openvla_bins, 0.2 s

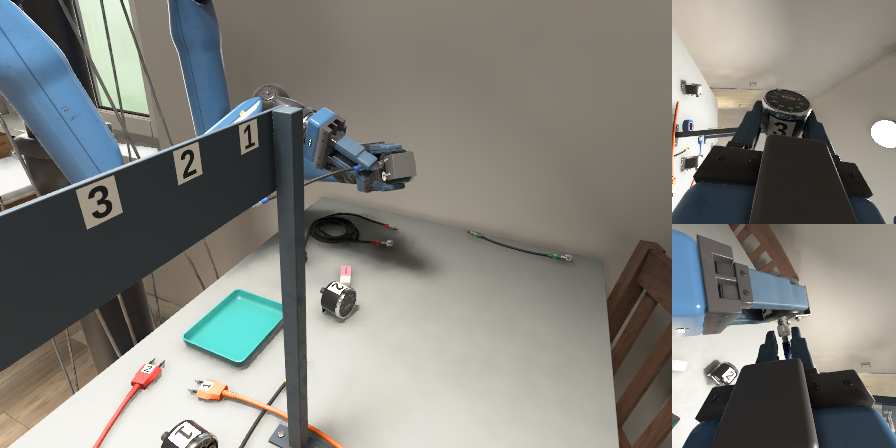R 53 -100 778, 79 57 -24, 17 -58 -80, 22. L 103 -101 786, 35 13 -93, -11 -98 -18, 56. Base. Camera 558, 2 -88 -48

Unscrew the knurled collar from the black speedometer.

129 128 128 153 124 137 59 128 128 128 128 128 128 127 128 128 128
